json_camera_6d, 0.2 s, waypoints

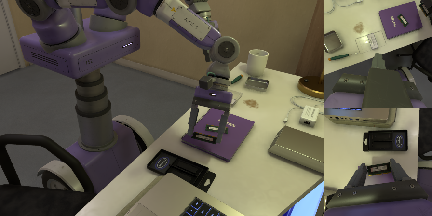R 114 71 722, -21 98 8, -94 -22 27, 67. L 168 -176 958, 22 97 9, -89 24 -40, 0. Camera 512, 1 -84 -54
{"right": {"position": [0.114, 0.071, 0.722], "rotation": [-0.282, 0.015, -0.959, -0.937, -0.221, 0.272], "gripper": 0.067}, "left": {"position": [0.168, -0.176, 0.958], "rotation": [0.406, -0.005, -0.914, -0.887, 0.238, -0.396], "gripper": 0.000}}

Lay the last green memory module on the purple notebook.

{"right": {"position": [0.139, 0.063, 0.751], "rotation": [-0.236, 0.029, -0.971, -0.958, -0.176, 0.227], "gripper": 0.064}, "left": {"position": [0.168, -0.176, 0.958], "rotation": [0.407, -0.005, -0.914, -0.887, 0.238, -0.396], "gripper": 0.000}}
